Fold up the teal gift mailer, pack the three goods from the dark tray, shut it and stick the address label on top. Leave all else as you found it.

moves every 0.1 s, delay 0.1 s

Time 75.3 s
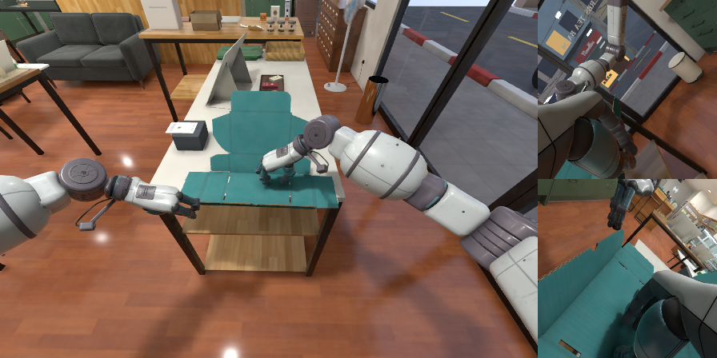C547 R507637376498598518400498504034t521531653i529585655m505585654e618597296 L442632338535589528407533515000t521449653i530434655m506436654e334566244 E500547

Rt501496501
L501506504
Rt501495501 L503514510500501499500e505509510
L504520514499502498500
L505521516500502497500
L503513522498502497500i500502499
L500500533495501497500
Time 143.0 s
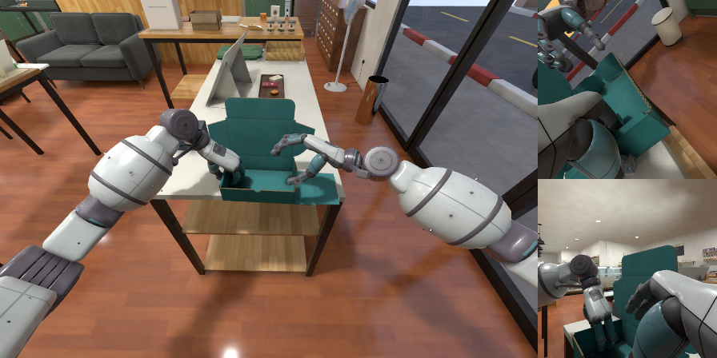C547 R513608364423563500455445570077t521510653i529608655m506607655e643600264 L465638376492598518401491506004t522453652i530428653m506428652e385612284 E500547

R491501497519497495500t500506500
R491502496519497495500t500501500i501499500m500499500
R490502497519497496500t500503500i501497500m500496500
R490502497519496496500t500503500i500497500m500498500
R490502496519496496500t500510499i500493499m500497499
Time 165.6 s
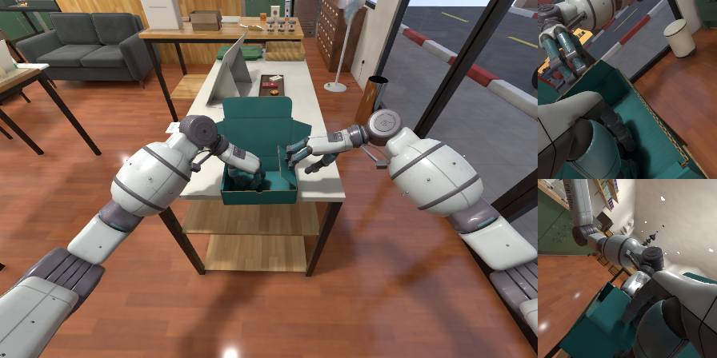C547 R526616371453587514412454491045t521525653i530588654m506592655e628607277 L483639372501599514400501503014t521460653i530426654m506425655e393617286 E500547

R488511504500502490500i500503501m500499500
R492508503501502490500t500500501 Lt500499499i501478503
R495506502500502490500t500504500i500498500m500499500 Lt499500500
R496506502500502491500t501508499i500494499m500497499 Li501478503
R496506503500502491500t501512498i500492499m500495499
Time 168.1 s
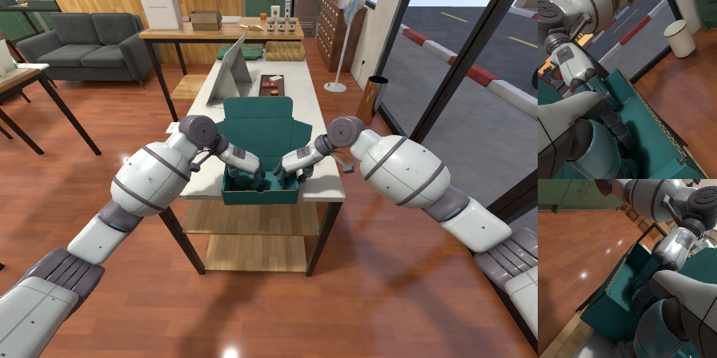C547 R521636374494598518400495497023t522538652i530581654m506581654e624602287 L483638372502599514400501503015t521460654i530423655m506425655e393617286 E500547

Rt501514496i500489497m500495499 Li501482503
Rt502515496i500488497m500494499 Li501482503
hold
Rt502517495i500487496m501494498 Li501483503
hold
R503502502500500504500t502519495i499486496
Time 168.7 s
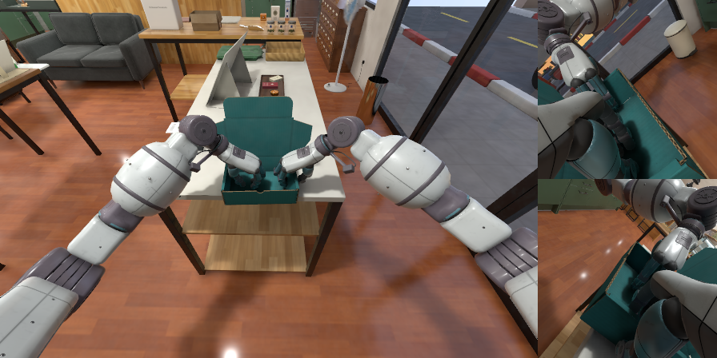C547 R521636374494598518400494497021t522538652i530580654m506580654e624602287 L483638372502599514400501503015t521460654i530424655m506425655e393617286 E500547

R505501502499499509500 Li501484503
R506501502499498512500t502521493i499484495m500493497
R505500502500498512500t502520493i500483495m500491497
R504499502500498512500t502520493i500484495m500491497
R503497502500498512500t502517495i500487496m500494498
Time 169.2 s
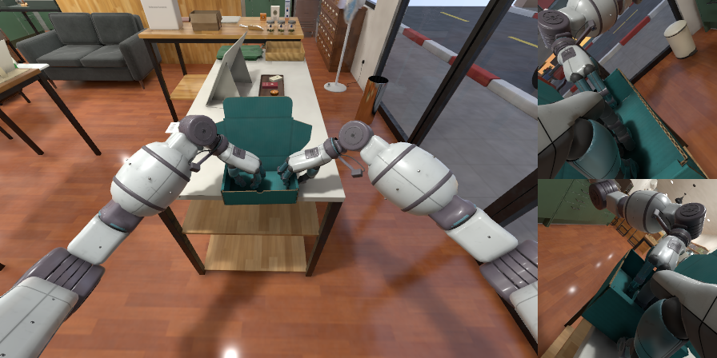C547 R522636374478596517402479495011t522544651i530575653m506575653e625605282 L483638372502599514400501503014t521460654i530424655m506425655e393617285 E500547

R502497502500498508500t502514496i500492497m500497499
Rt502517495i500493498m500498500
Rt502519493i499491497m500497499 Li501484503
Rt502520492i499490496m500496498 Li501484502
Rt502522492i499487496m500493498
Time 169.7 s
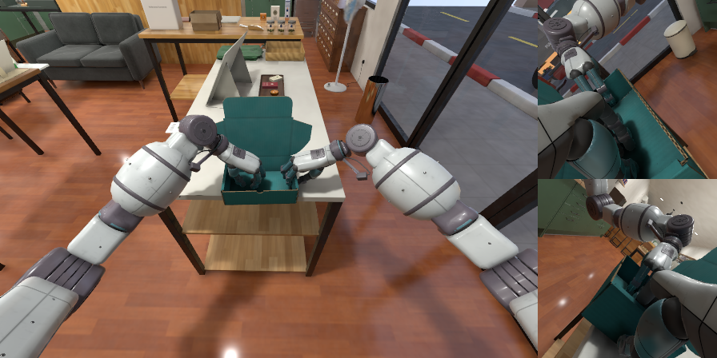C547 R523635374469594516405470493006t522546652i530571653m506572653e625608279 L483638372502599514400501503015t521460654i530424655m506425655e393617285 E500547

Ri500487495
R498498501500500499500 Li501485503
R497499501500501493500t502523491i500487495m500493497
R496501501500502487500
R495502501500503483500 Li501486504
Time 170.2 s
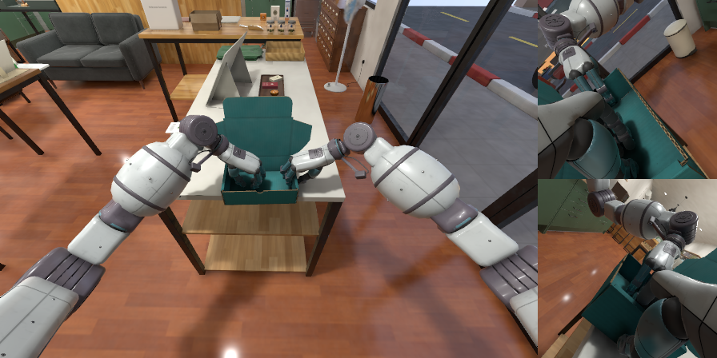C547 R523635374476595517403476494005t522546652i530570653m506571653e625607280 L483639372501599514400501503015t521459654i530424654m506425655e393617285 E500547

R496503501500503483500e498483518 L500510499t500501500i501485504m500499500
R497503501500502489500e498488513 L500496499
L499480499m500499500
R500502501 L499466500t500501500i500496500m500499500
R501501500 L498460499i499510498
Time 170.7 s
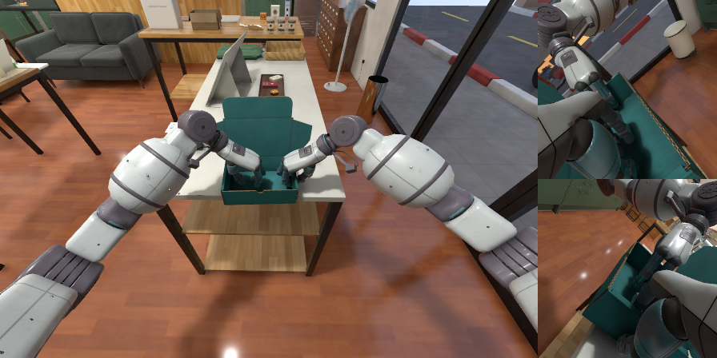C547 R522635373494598518400494497004t522546652i530569653m506570652e625601286 L483633371501599514400500503023t521460654i531409658m506424655e392616286 E500547

R500500500 L498466499i499512497m500499500
Rt501521492i500490496m501496498 L499475499i499509498
Rt500516494i500494498m501497499 L500487500
L500496500
Rm500497499
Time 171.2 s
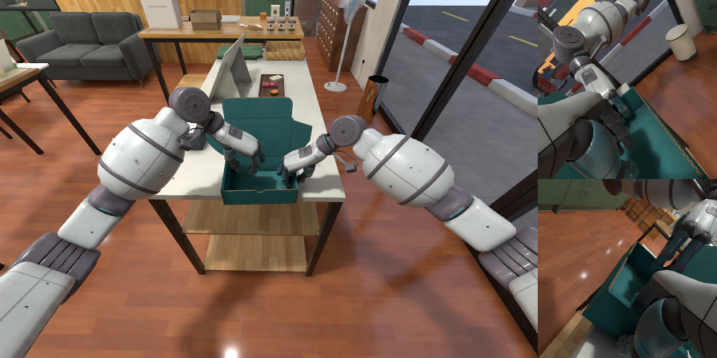C547 R522635374494598517400494497005t522545652i530570653m506571652e625601286 L482620371500599514400500503018t521461653i529422655m506423655e391610291 E500547

R500501500
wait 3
R500500499
hold
hold
Ri500493498m500495499
hold
B503500500
B511501500
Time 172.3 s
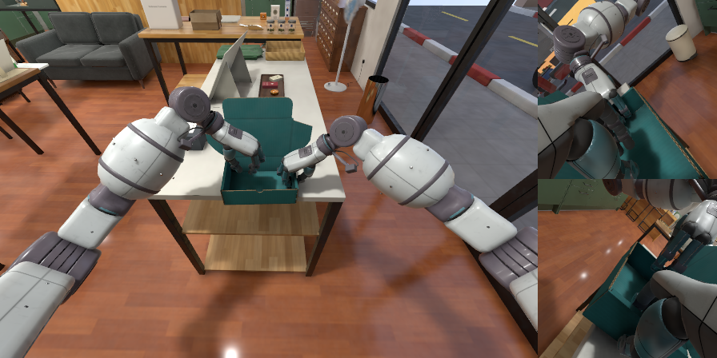C547 R522635373494598517400495497005t522546652i530570653m506571653e625601286 L482620371500599514400500503018t521461653i529422655m506423655e391610291 E500547

B522503500
B534505500
B546506501
R500503503 B555506501
B561507501
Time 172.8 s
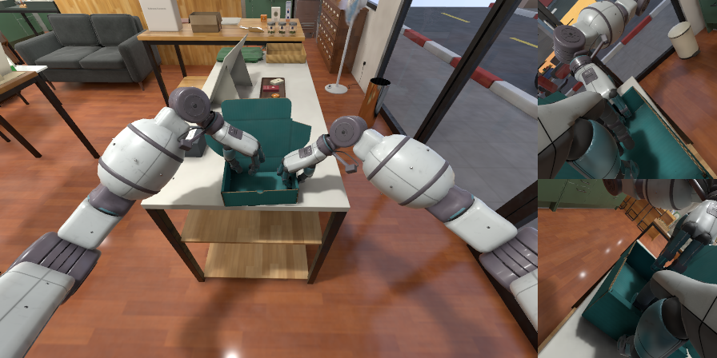C547 R522635374494598518400495497005t522545652i530570653m506571653e625601287 L482620371500599514400500503018t521461653i529422655m506423655e391611292 E500547

Rt500518494i499492497m500494497 B565508500
Rt500517495i499493498 B567508501
B567508501
Rt500517494m501495498 B565508501
Rt500518493i500492497 B560507500
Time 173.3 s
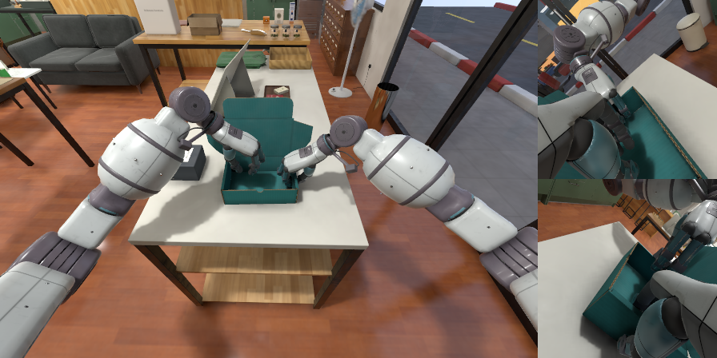C547 R523635373494598517400495497004t521545653i529570654m505570653e625601286 L482620371500599514400500503018t521461653i529422655m506423655e392610291 E500547

Rt501521492i500490496m501493497 B552506500
Rt501523491i500489496 B543505501
Rt501525490i500488495m500492496 B533504501
B522503500
B510501500
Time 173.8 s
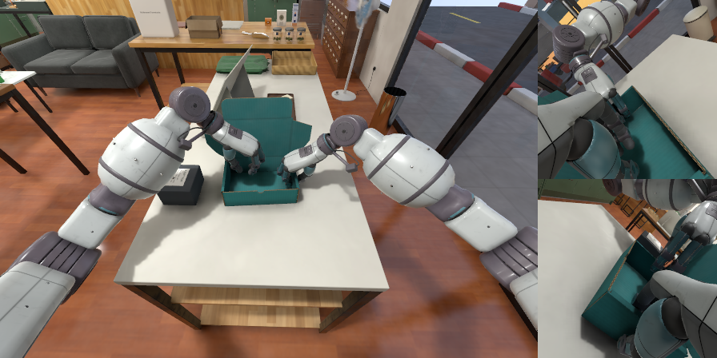C547 R523635373494598517400495497004t521546652i530569653m506571653e625600285 L482620371500599514400500503018t521461653i529422655m506423655e392610290 E500547

hold
hold
hold
Rt501519492i500492497m501494497
Rt500516494i500494498m501494498
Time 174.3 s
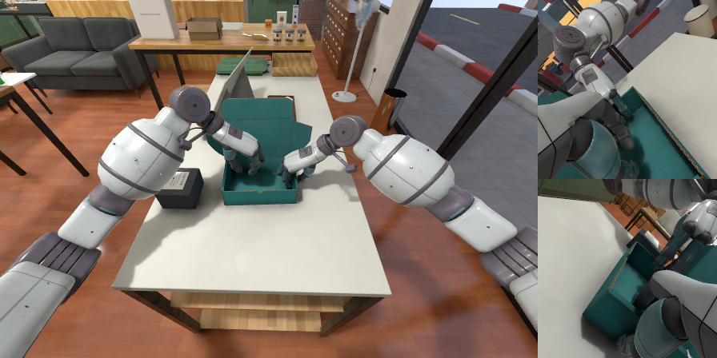C547 R523635373494598517400495497004t521546652i530570653m506570653e625601286 L482620371500599514400500503018t521461653i529422655m506423655e391610291 E500547

hold
Rt500519493i499492497m500493497
hold
Rt500516494i500493498m500494497
Ri500493498
Le495495501
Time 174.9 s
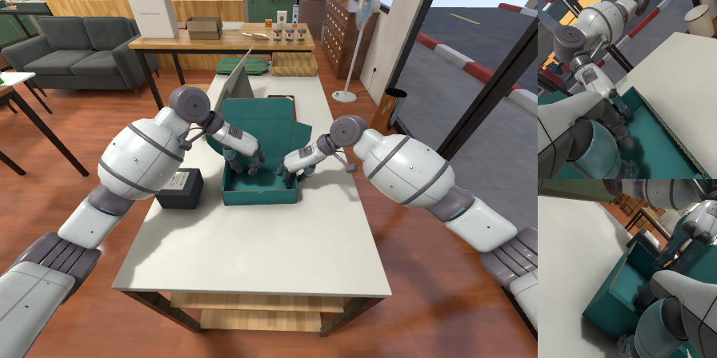C547 R523635373494598517400495497004t521546652i530570654m506571653e625601286 L482620371500599514400500503018t521461653i529422655m506423655e391610291 E500547

Le485484503
Le477474505
Le475470505
L500500500e476469505
Le478469505
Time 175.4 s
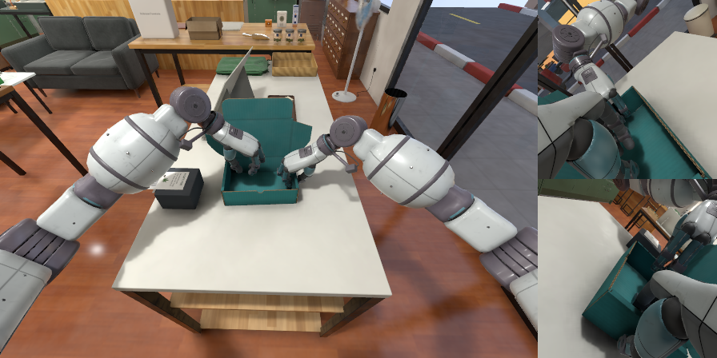C547 R523635373494598517400495497004t521546652i530570654m506571653e625601286 L482620371500599514400499503018t521461653i529422655m506423655e384602293 E500547

Le480469505
Le482468505
Le486475504
hold
hold
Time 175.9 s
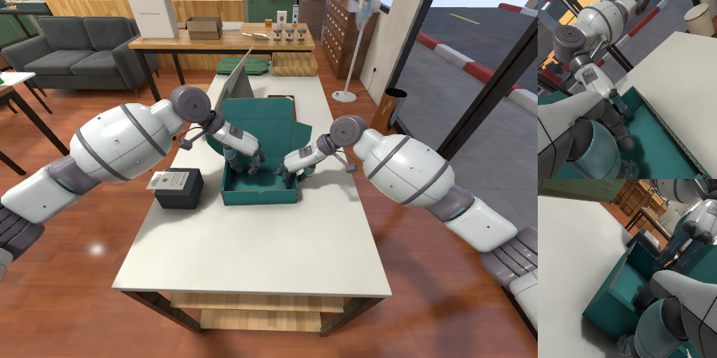C547 R523635373494598517400495497004t521546652i530570654m506571653e625600286 L482620371500599514400499503018t521461653i529422655m506423655e374586296 E500547

Rt501519493i500492497m500493497
Rt500516494i500493498
hold
L502498496502501497500
L505495487507503492500
Rt501518494 L507493480512505488500i500501500
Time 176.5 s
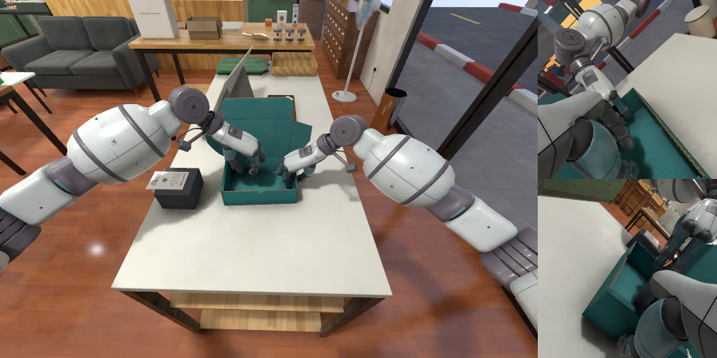C547 R522635373494598517400494497004t521546652i530570654m506571653e625600286 L483619370503599516400503504018t521461653i529422655m506423655e373585295 E500547

Rt501521492i499491496m501492496 L508492477513505486500
Rt501520493i499491497 L509493477513505485500
Rt500516494i500494498m500493497 L509494477513506485500
L508494478513506485500m500501500
L509494478513506485500
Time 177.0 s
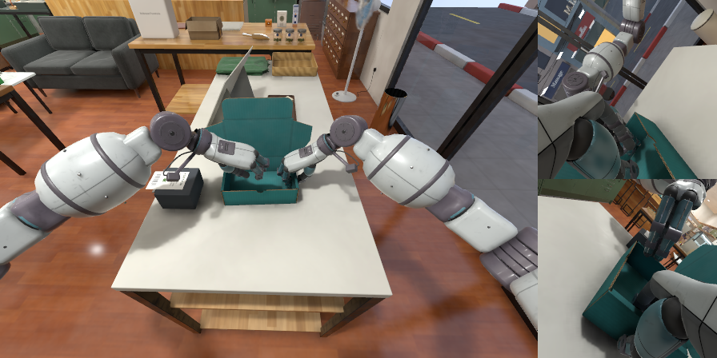C547 R523635373494598517400494497004t521546652i530570654m506571652e625600286 L488615360527590535404523515017t521461654i529423655m506423655e364593280 E500547

L514497481513507485500e494517473
L526501487512509485500
L538505494510511486500
L546508499509512487500
L548508501510513488500
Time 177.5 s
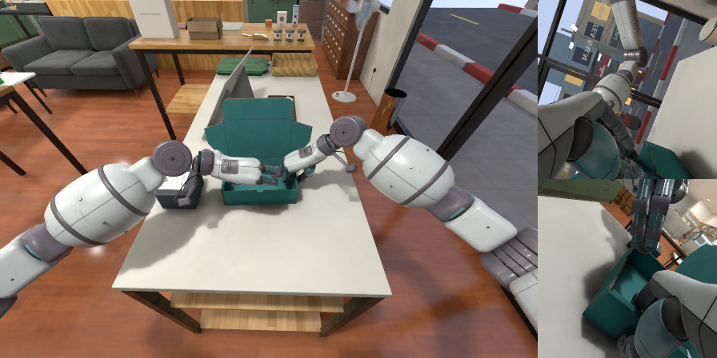C547 R523635373494598517400495497004t521546652i530570654m506571653e625601286 L502613353556569546417543537017t521461654i529423655m506424655e365605270 E500547

L548509501510513488500
L542509502508510491500e542530509
L531510504504505495500e529516510
Rt501518494i499493498 L518509505
Rt500516494 L508509503
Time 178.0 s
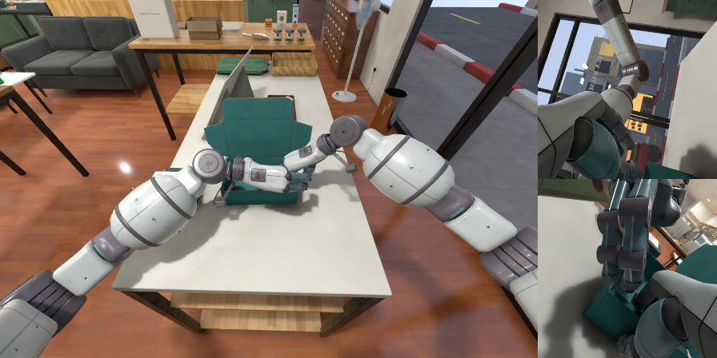C547 R522635373494598517400495497004t521546652i530570654m506571653e625600286 L523617354573553543432549555017t521461654i529423655m506424655e386621274 E500547

Rt501518494 L501508501
Rt500516494 L499508500
L498509500t501500500
L499510500t503502501
L499511500t505504501
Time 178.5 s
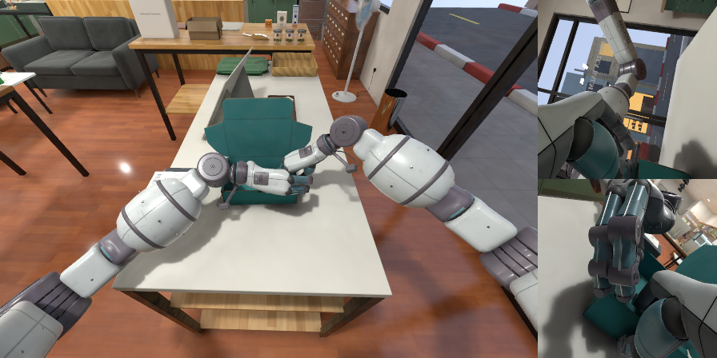C547 R523635373494598517400495497005t521546652i529570654m506571653e625601286 L524621354573553544432548555012t516456652i529423655m506424655e388623274 E500547

L500512500t508506502
Rt500509497i500496499m501496498 L500513500t510508503
Rt500501500i500499500m500499500 Lt512511504
R500501501t500499500i500501500m500501500 Lt515513504
Lt516515504
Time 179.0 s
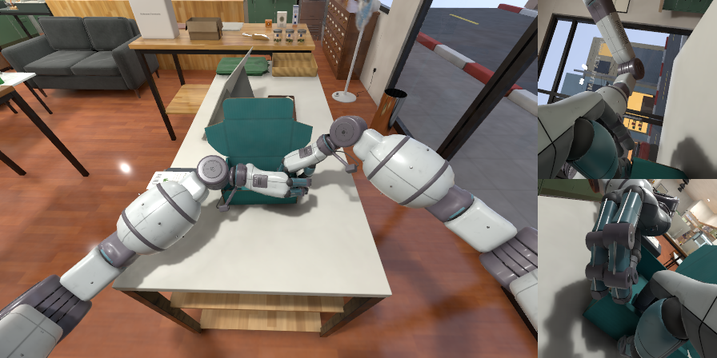C547 R523635374494598517400495497007t521544653i529571654m506572653e625601286 L524622354573552544432548555008t513452651i529423655m506424655e388624273 E500547

Rt500500499i500501500m500501500 L501509501t518516504
Rt500499500i500501500m500501500 Lt520517505
R500501501t500496500i500505500m500505500 Lt522518505
Rt501493501i500508500m500507501 Lt523520505
Rm500507501 Lt524520504
Rm500503501 Lt525521504
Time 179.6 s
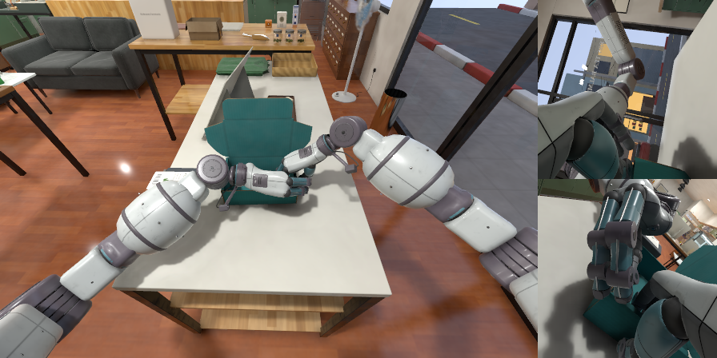C547 R523635373494598518400495497016t521540653i529576654m506577653e625601287 L524622354573552545432548556010t515454651i529423655m506424655e388624273 E500547

Rt500498500 Lt526522504
Lt527522504
Lt527523504
R500501503 Lt527524503
Lt527524503
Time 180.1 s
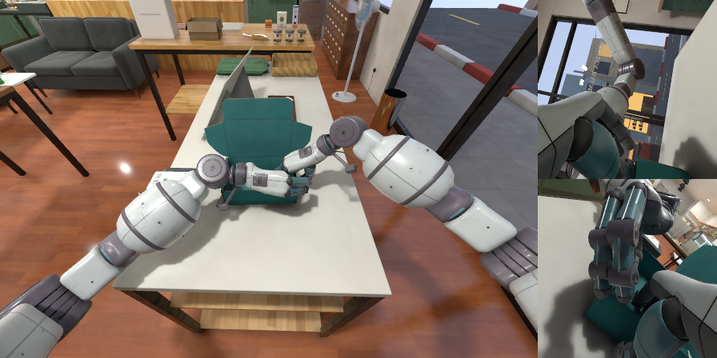C547 R523635374494598518400495497024t521536653i529580654m506580654e625601287 L524621355573552545432547556012t517456652i529423655m506424655e388624273 E500547

Lt528525503
hold
Lt528525503
L500513500t528526503
L500504500
L498492500t527527503m500499500
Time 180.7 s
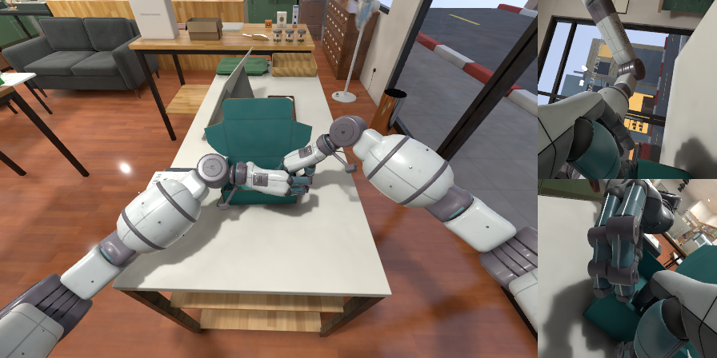C547 R522635374494598518400495497024t521536653i529580654m506580654e625601287 L524620355573552545432547556014t518458652i529423655m506424655e388624273 E500547

R500501502 L488484500494498500500t525525502e486488502
R500499501 L476481499491497499500t517519501i500498500m500497500
R500485501i501499500 L463481498489495498500t507512500i500497500
R501469500t500499500m500501500 L454482497487494497500t499505500m500497500
R504457498499499501500 L451485500487494496500t495501500i500496500m500497500e468486478
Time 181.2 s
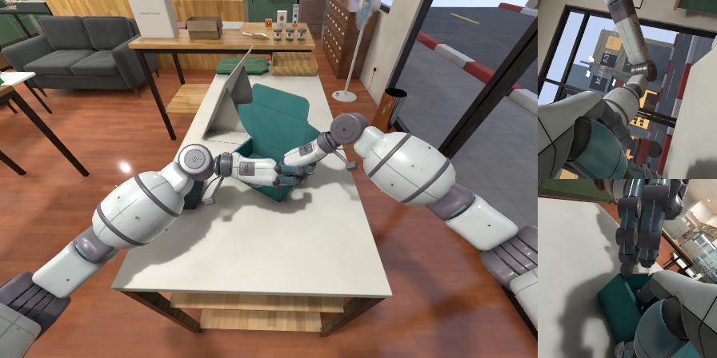C547 R522634373494598517400495497025t521536653i530581655m506580654e625600286 L515612353572556542430553548039t542481655i529422655m506421655e380618272 E500547

R509457497497499501500 L451490505488495496500t485489499i500496500m500496500e473488480
R518465499496504502500 L453493508489496495500t484488499i500496500m500496500e479492481
R527476501496510503500 L453493509490497495500t487490499i500496500m500496500e482493481
R534486501496515503500 L454493509490497495500t494497499i500496500m500496500e483492482
R537491502496518503500 L454492509489496495500t498498499i500499500m500499500e483491484
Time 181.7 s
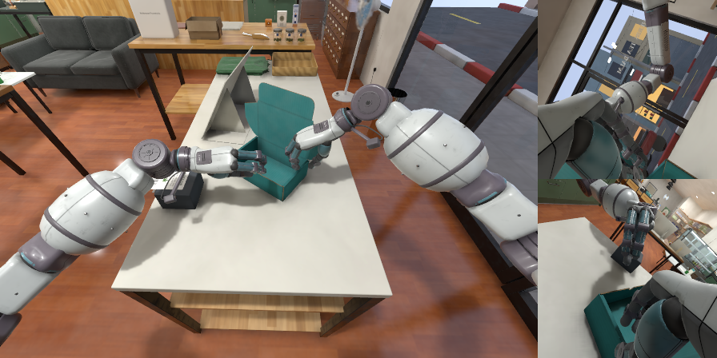C547 R531614373492599514401491506026t521535653i530581655m506581654e630593287 L488606356573558536432567529035t523471654i529415655m506415655e367613261 E500547

R537495501496519504500 L454492511489496495500t499502500i500497500m500496500e485491487
R537495504497520504500 L454490513490496495500t499500500i500499500m500499500e486490490
R531498518498519503500 L456489516490496495500t500504500i500496500m500496500e488489494
R524503533498518502500 L457488517489497495500t500500499i500500499m500501500e490489496
R517505546499517501500 L456487518489497495500t500503500i500497500m500497500e491488498
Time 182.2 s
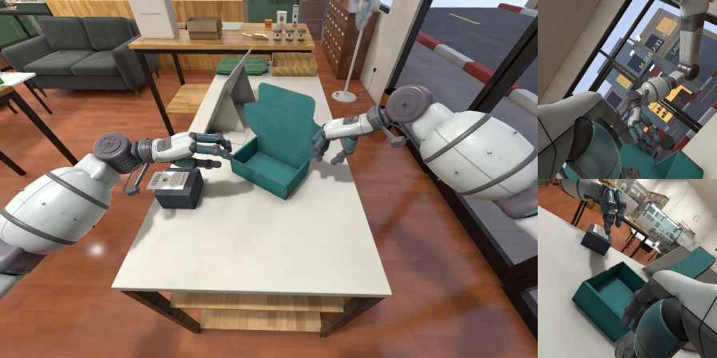C547 R549611378490599511409486540026t521535653i530581655m506581654e642589276 L465600363576558530437577510041t521473653i529411655m506411655e359607256 E500547

R515506552499517501500 L456487519489496496500t500501500i500499500m500499500e490487499
R511507553499517500500 L458487518489496496500t500504500i500496500m500496500e491488500
R507507553500517500500 L459485518490496495500t500501500i500499500m500499500e493489502
R496507552501518500500 L463485517491496496500t500504500i500496500m500497500e500497503
R485511552501518500500 L469488515492497497500t500506500i500494500m500494500e503502504
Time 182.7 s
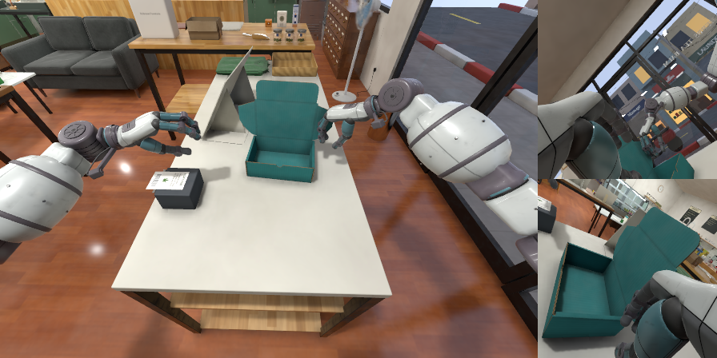C547 R555614404491599511426486566026t521535653i530581655m506581654e634590285 L443593372579557524444582491046t521475653i530409655m505408655e354601255 E500547

R478511551500517500500 L481493510495498498500t500508500i500493500m500492500
R477511551500517500500 Li500495500
R477510551501517500500 L499500500
R477511550501517500500
R476511549501516500500
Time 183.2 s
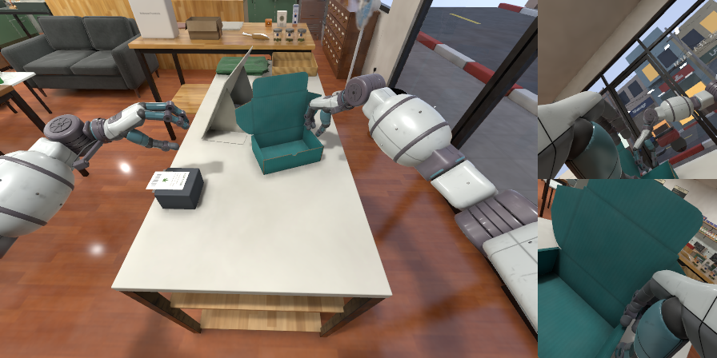C547 R545619430493599511450487586026t521535653i530581655m506581654e615591301 L436590375580556522446583485062t521483653i530401655m505400655e355601256 E500547

R473513549501514500500i499501500
R470518547501509499500e448489530
R467522544t502501500i499503501e446485528
R472523535i500506502m500501500
R479525524t505503500i500508502
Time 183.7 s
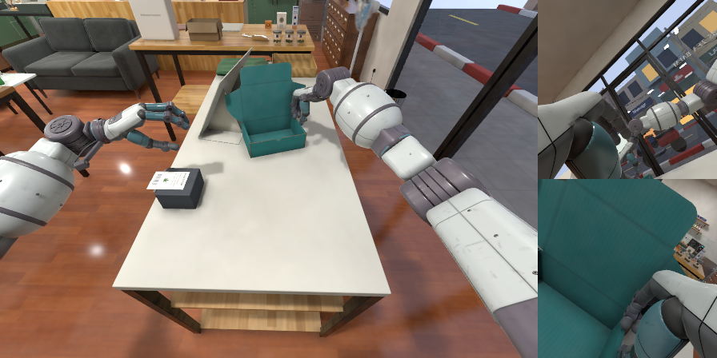C547 R532620455493599513465485592026t518532653i529576653m506581654e589585319 L436590375580556523446583485062t521483653i530401655m505400655e355602258 E500547

R489525513i500509503
Rt506504500i500511503
Ri501512503m501501500
Rt507505500i501513504
Rt507505500i501514504
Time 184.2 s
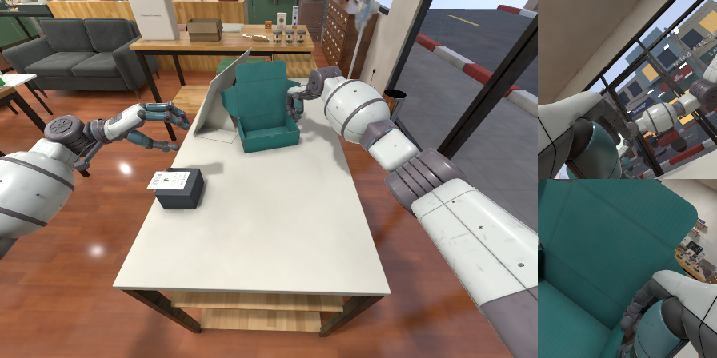C547 R528620459493599515465484592025t519533653i530576652m506581654e581582323 L436590375580556523446583485062t521483653i530401655m505400655e355602258 E500547

Rt508505500i501515504
Ri500516504 L500504506
Rt508505500i500517504 L500504508
Ri500518505m499501500 L499505509
Rt509505500i500519505 L499505508
Ri500519504
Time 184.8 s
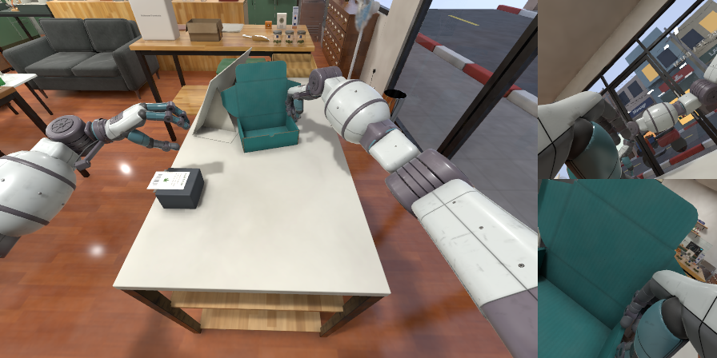C547 R528620459493599515464483592024t521536653i530578654m506582654e581582322 L436590376580556523446583485062t521483653i530401655m505400655e356602259 E500547

Rm500499500
Rt505501500i501517503 L500503505
Rt505500500i501517503 Lt500499500i500501500m500502500
R500518503t505499500 L504504506497498504500
R500508503t504498500 L510505508495494510500t500498500m500501500
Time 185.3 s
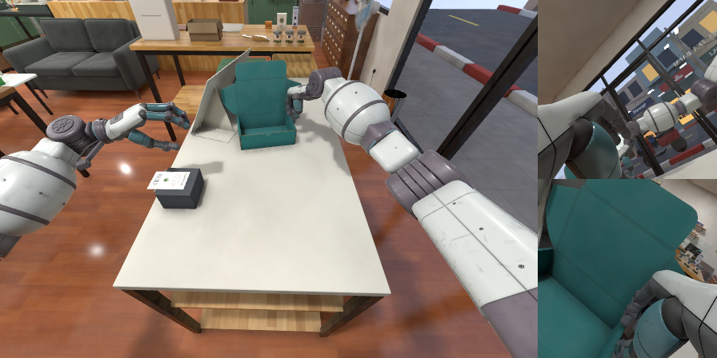C547 R528620459493598517464482592022t523538653i530581655m506581654e582583322 L436590377580556523446583485062t521483653i530401655m505401655e356602259 E500547

R503500501t503497500 L515504508493491515500t500498500i500501500m500501500
R507492495i500508500m500499500 L517503507492490516500t500495500i500503500m500502500
R514486488t500496500i500503499m500501500 L517502504493490516500t500499500i500502500
R521484483t497498500i499489498m500501500 L517501502493490516500t500498500i500502500
R528488481499501500500t496496500i499490498m500504500 L517502503493490517500t501493499i500505499m500503499
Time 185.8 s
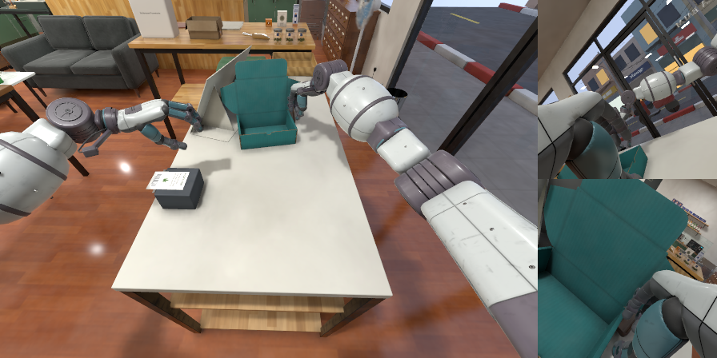C547 R532616455495599514465485592033t526535653i530596657m506581654e586582319 L443593378558578524430563466055t521479653i530404655m505404655e349589258 E500547

R534492482499502500500t496498500i500490498m500502500 L517503505493490517500t500499500i500501500m500501500e493465517
R537495482499503500500t498495500i500499499m500505500e536504483 L520505507493489515500t500495500i500504500m500503500
R538495481499503500500t499497500m500503500e536503482 L522505509493487513500t500501500i500501500m500501500
R538494481499503500500t499496500i500503500m500504500e533502482 L528506512494485509500t500499500
R539496482499503500500t500499500i500501500m500501500e531502481 L533507515495482506500t500496500i500503500m500502500
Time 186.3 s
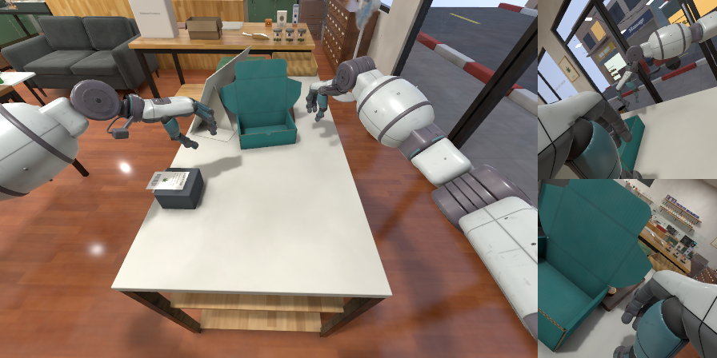C547 R550611445496599514469486594036t522530653i530587655m506587654e604584311 L452596381531593521426538445047t522475653i530408654m505407654e347574268 E500547

R539498484500503500500t500496500i500503500m500503500 L538509518495481503500t500499500i500501500
R540501487500503500500t500499500i500502500m500502500 L539508519496480502500t500499500m500501500
R540504488499503500500t500496500i500503500m500503500 L539509520496480502500t500494499i500504499m500503499
R539503489499503501500t500494500i500505500m500505500 L537509521496480503500t500501500i500499500m501500500
R528503491499502500500t500491500i500508500m500508500 L534509525496480503500t500496500i500503500m500502500
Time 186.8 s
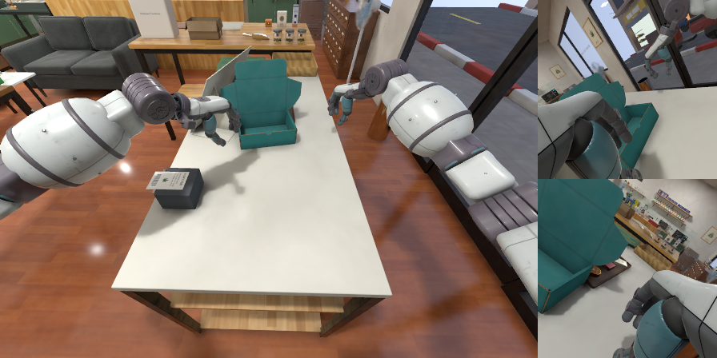C547 R571611437497599514474486596044t521526653i530590655m506590654e618586302 L471601391520596520447528420040t522471653i530411654m506409654e359578284 E500547

R513502496t500489500i500510500m500510500 L529510530496479503500t500501501i500499501
Rt500491500i500509500m500509500 L526511533496480502500t500499500i500503500m500504500
R499501501 L524512535496480502500t500496500m500502500
L525512535496480503500t500499500i500501500e550503535
L526511534496480503500t500501500
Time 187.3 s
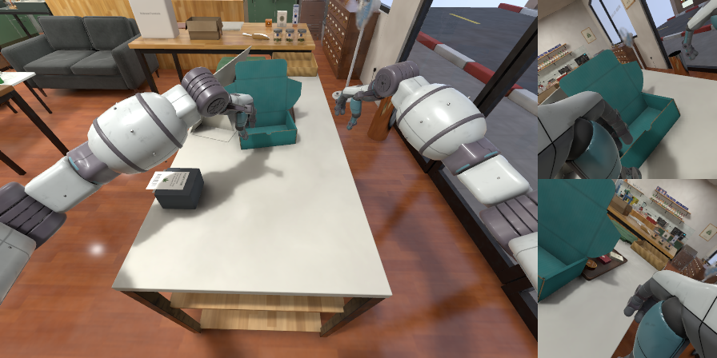C547 R576611436497599513476486596069t521514653i530603655m506603654e622586298 L484607406510598516477518404036t522469653i530413654m506412654e382585302 E500547

L526512533496480503500t500496499i500503500m500502500
L525514533495480503500t500499500i500501500m500501500
L526516534496481503500t500498500i500504500m500504500
L528519536496483503500t500498500m500501500e560492524
L522516527498488503500t500490498i500507498m500503499
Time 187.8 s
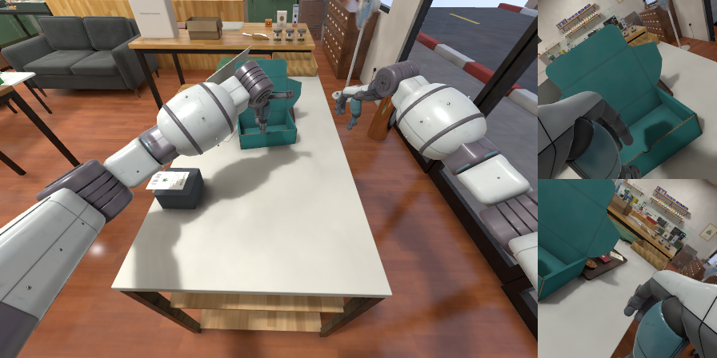C547 R576611436497599513476486596069t521513653i530603655m506603654e622586299 L497614424501600508510508401032t522468653i529416654m506415654e410585317 E500547

L511507513t499500500i500501500m500502500
Lt500498500i500502500
L499499500501500500500t500505501i500497501m500500501
L500500500
hold
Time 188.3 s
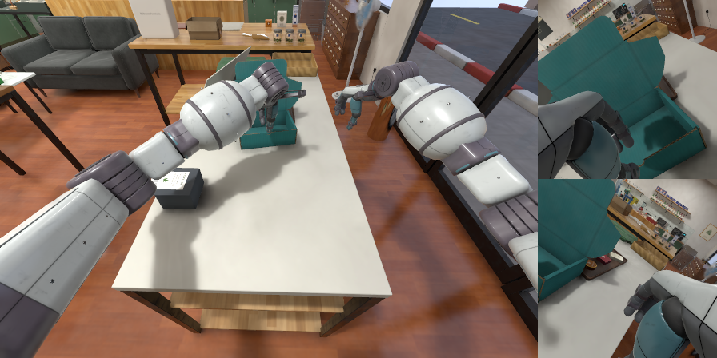C547 R576611436497599513476486596069t521513653i530603655m506603654e623586299 L501617429499600507518507402027t522465653i529418654m506417654e422583322 E500547

hold
hold
hold
R500500499 L500499498
R500500499 L500498496
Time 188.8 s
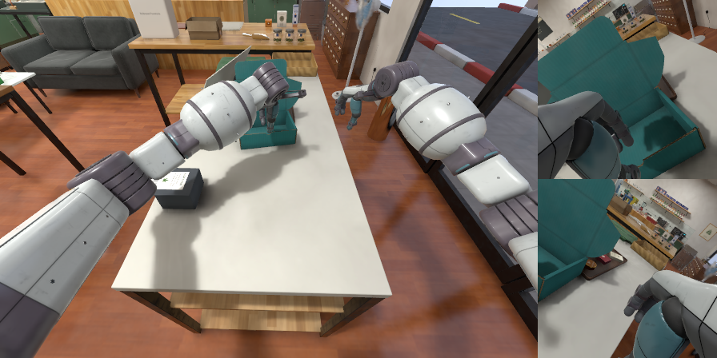C547 R576611436497599513476486596069t521513653i530603655m506603654e622586299 L501617429499600507518507402030t522467653i530417654m506416655e422583322 E500547

R500500499 L501498496
R500499499
hold
hold
L500502500
L501509503
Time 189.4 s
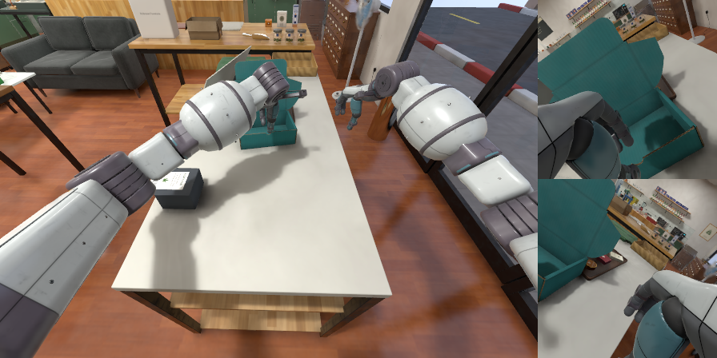C547 R576611435497599513476486596069t521513653i530603655m506603654e623586298 L501616428499600507518507402030t522467653i530417654m506416655e421583321 E500547

L502517505
L502522504
L500522502
L499521501
R500500500 L499519500
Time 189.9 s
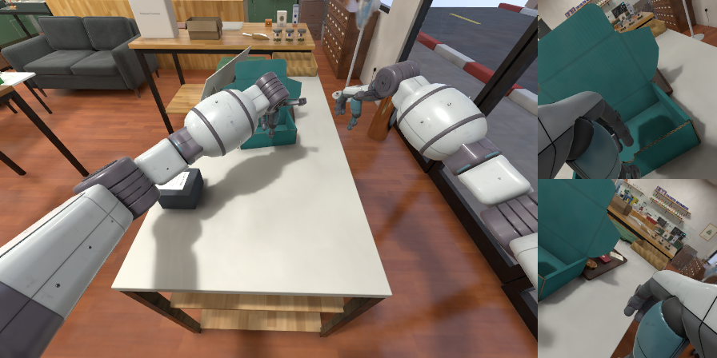C547 R576611435497599513476486596069t521513653i530603655m506603654e622586298 L502624429498600507518507402030t522467653i530417654m506416655e423586320 E500547

L500512499
L500505500
hold
L500500500t500499500i500501500m500502500
Lt500496500i500504500m500505500
